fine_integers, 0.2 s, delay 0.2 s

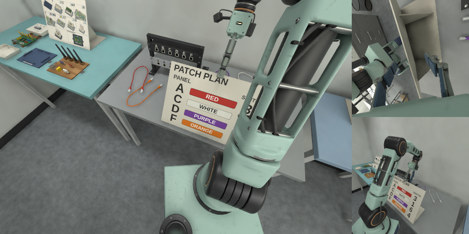R 417 -73 273, -45 22 -87, 77 -39 -50, 82. Base. Camera -11 131 642, 53 -3 -85, -6 -100 0
41710,-7303,27281,-22750,-14040,3787,8168,0,0,0

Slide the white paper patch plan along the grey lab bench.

40696,-6718,25359,-22758,-14046,3775,2993,7,17,-1
